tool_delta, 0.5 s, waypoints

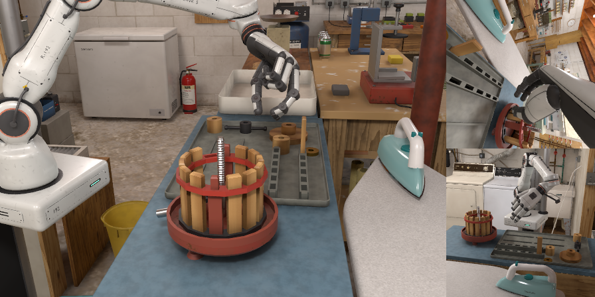R 103 336 1071, -28 78 -55, 89 0 -46, 24, tips 21 43 177, 34 89 178, 9 89 178, -14 57 94, -30 55 84. Base. Camera 538, -1 38 93, 100 2 0

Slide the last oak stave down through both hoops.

R654542413481502476499t500500500i500499500m500500500r500500500l500500500 B500500500
